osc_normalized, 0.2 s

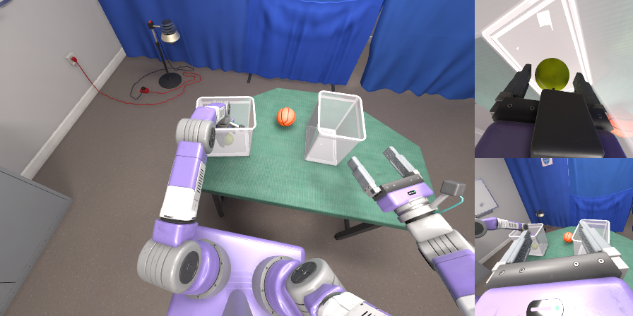R 341 -265 459, 88 46 -7, 46 -89 -1, 94. L 614 179 46, 6 -7 -100, 91 -41 8, 86. Camera 35 13 894, 49 10 -87, 19 -98 0

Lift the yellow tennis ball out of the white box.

[0.000, 0.000, 0.000, 0.000, 0.000, 0.000, -1.00, -0.005, 0.000, -0.035, -0.003, 0.018, -0.002, -0.83]
